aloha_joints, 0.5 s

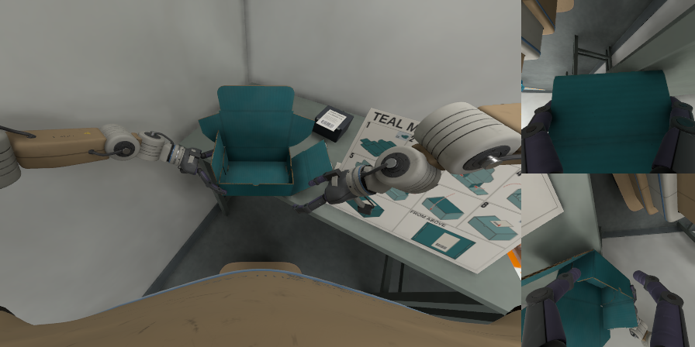R joints 95 45 -101 140 -53 -22 35, 316 -122 102, 26 47 -84, -81 58 8, 79, tips 0 -49 146, 0 46 147. L joints 80 40 -114 82 -14 34 -35, 437 115 42, 2 -84 -54, 100 0 3, 126, tips 0 87 137, 0 -79 141. Torso joints 519. Base. Head 0 55. Camera 92 1 527, 57 0 -82, 0 -100 0
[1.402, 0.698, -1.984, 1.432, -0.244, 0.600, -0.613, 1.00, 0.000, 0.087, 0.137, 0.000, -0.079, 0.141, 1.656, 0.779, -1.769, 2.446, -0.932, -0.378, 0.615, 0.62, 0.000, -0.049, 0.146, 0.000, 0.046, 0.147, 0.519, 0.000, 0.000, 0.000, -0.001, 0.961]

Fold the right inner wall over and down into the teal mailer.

[1.399, 0.695, -1.985, 1.425, -0.244, 0.603, -0.612, 1.00, 0.000, 0.075, 0.142, 0.000, -0.058, 0.148, 1.285, 1.005, -1.767, 2.291, -0.516, -0.453, -0.133, 0.44, 0.000, -0.039, 0.146, 0.000, 0.038, 0.147, 0.519, 0.000, 0.000, 0.000, -0.001, 0.961]
